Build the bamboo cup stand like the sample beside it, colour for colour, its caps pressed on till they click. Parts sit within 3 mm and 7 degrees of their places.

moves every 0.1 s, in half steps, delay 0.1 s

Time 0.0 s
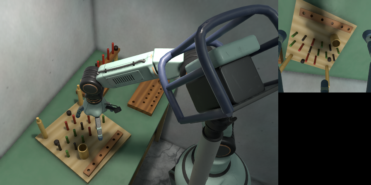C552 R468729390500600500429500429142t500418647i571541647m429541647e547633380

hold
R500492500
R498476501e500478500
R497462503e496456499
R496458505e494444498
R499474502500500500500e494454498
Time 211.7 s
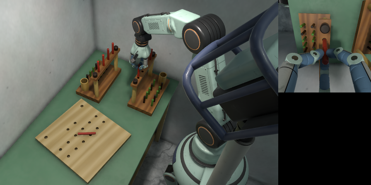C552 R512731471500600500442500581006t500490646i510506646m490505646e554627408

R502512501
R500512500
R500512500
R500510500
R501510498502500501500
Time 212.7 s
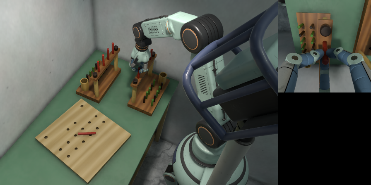C552 R513736471499600502442498581006t500490646i510506646m490505646e553627409

R500502500
hold
Rt500511494i485491491m516492490
R500500500t500504498i495497497m506497497
Rt500499500i501500500m499500500
Rt500497500i503502500m497501500
R500498500t500495500i504502500m496502500
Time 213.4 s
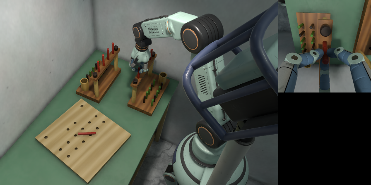C552 R513736471499600502442498581010t500488646i512507646m489506647e553627409

R500486500t500490500i508505500m492505500
R498472499i506503500m493504500
R491456495t500495500i504502500m495503500
R480450488i501500500
R462464473
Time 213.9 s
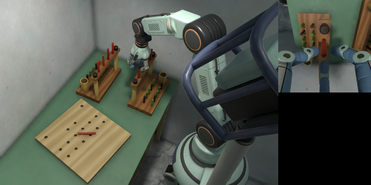C552 R511729470499600502442498581026t500479646i519511646m482510646e554626406

R444488457501498498500
R430514445501494496500
R426534439500486494500
R430544441499478489500
R437548445497474487500
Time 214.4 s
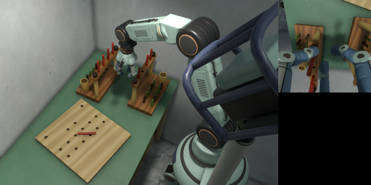C552 R493732455505600502434502575026t500479646i519510646m481511647e546628402

R445546451497472487500
R450542455497470487500
R453538460496468486500
R457538461496470486500
R460536464494470486500
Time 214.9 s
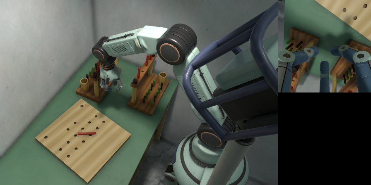C552 R481742444517599502418513556026t500479646i519510646m481511647e534635403

R460536464494470486500
R460536466494470486500
R458536463494472486500
R459536461491472487500
R457538461489472487500
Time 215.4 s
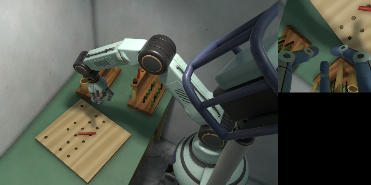C552 R469753433531595503408529528026t500479646i519510646m481511647e518648401

R455540460490472485500
R452544457490472485500
R445550451489472487500
R440556448489474488500
R439564445491480489500
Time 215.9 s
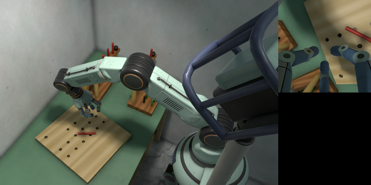C552 R455765421543590503410543500026t500479646i519510646m481511647e502669397

R441566446493488494500
R451568453
R462566464500498500500
R478554481
R491538493
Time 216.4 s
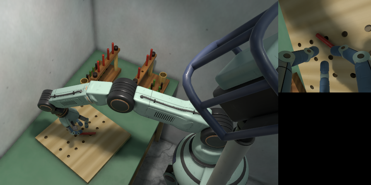C552 R444781410546589503411546494026t500479646i519510646m481511647e494689392

R498518499
R500506500
R500500500
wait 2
R500504500
R500510500
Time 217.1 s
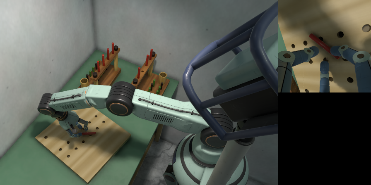C552 R444785410545589503411546494026t500479646i519510646m481511647e493694392

R500512500
R500512500500502500500
R502512501
R502512501
R500510500
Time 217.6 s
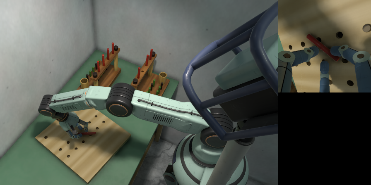C552 R444788410546589503411546495026t500479646i519510646m481511647e492697392

R498510499
R500512500
R500512500
R500512500
R500512500
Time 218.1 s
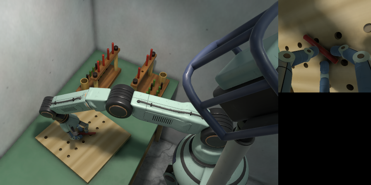C552 R444791410545589503411546495026t500479646i519510646m481511647e492699392

R500500500
Ri500502501m500501501
hold
hold
hold
Rm500501500
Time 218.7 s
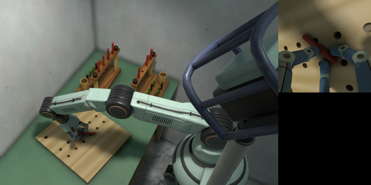C552 R444791410545589503411545495026t500479646i518510647m482510647e492699392

hold
hold
R502498499i500501500
hold
R500500500
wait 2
Ri497498500m503498500
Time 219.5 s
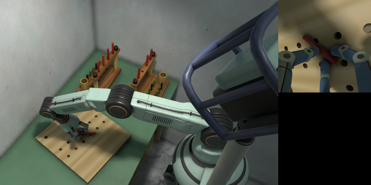C552 R444791410545589503411546495026t500479646i518511647m482511647e492699392

Ri493496497m507496497
hold
Ri493496497m507496497
Ri494496496m506496496
Ri494496496m506496496
Ri494496496m506496496
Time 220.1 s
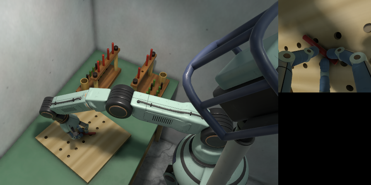C552 R444791410545589503411546495014t500479646i511506643m489506643e492699392

Ri493497496m507498496
Ri493498497m507499497
Ri493499497
hold
hold
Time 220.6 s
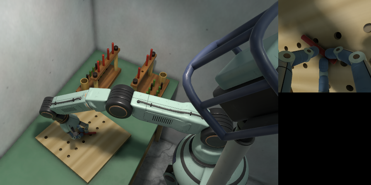C552 R444791410545589503411546495013t500479646i510504643m489504643e492699392

R500492500
R500482500
R500470500
R500462500
R500458500
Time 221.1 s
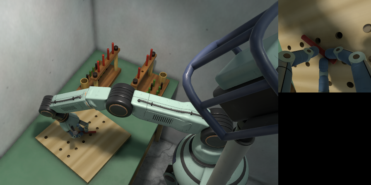C552 R444786410545589503411545495013t500479646i510504643m489504643e493694392

R500460500
R500474500
hold
hold
hold
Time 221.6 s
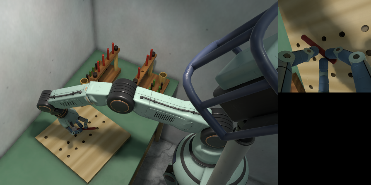C552 R444780410545589503411545495013t500479646i510504643m489504643e494690391

R508492508
R517482519502502499500
R529468535507510498500
R537460544514518496500
R537458546521522493500
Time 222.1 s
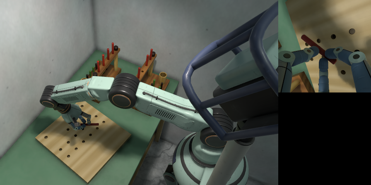C552 R449775415547588504412547501013t500479646i510504643m489504643e495684394

R534462541523526492500
R530468533525526493500
R527472530525526493500
R523474529526526495500
R521476527526526495500
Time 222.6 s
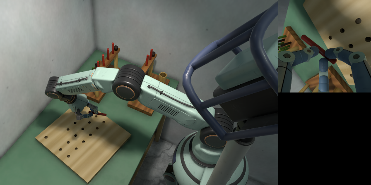C552 R458765426554583512419547535013t500479646i510504643m489504643e499676397

R522478525526526497500
R520480524528524497500
R519480522528524497500
R519480522528524497500
R519480522527524499500
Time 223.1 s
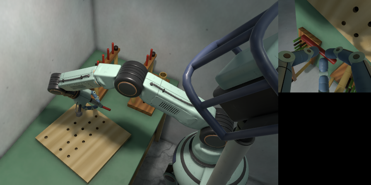C552 R464759433560578519432536564013t500479646i510504643m489504643e501672398

R519482522529524500500
R519482522529524500500
R517482519529524502500
R517482521529522502500
R519482520529522502500
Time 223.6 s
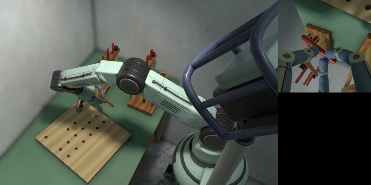C552 R469754439564573525449516585013t500479646i510504643m489504643e502670399

R517482519530522502500
R517482519530520504500
R517484519530520504500
R517482521530522504500
R517482521529520506500
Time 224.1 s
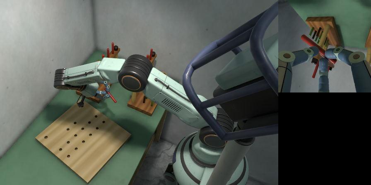C552 R474749445567568531467489594013t500479646i510504643m489504643e504667400

R519482522531520507500
R519482520531520507500
R519484520531520507500
R519482520531518507500
R517482521531518509500
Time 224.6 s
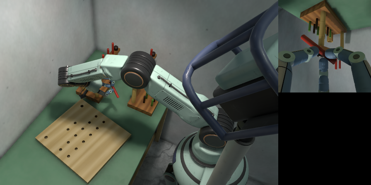C552 R479744451569562538487460591013t500479646i510504643m489504643e507663401

R517482521531518509500
R519482522531518509500
R521482522531518509500
R522480525530518511500
R522480525532516511500
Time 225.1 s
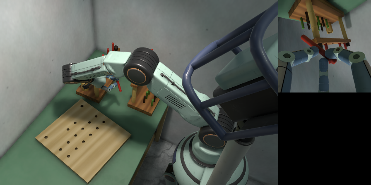C552 R484739457570557543506435576013t500479646i510504643m489504643e509659402

R522480525532516511500
R524480525532516511500
R525478528530516511500
R529478531530514513500
R532476534532514513500
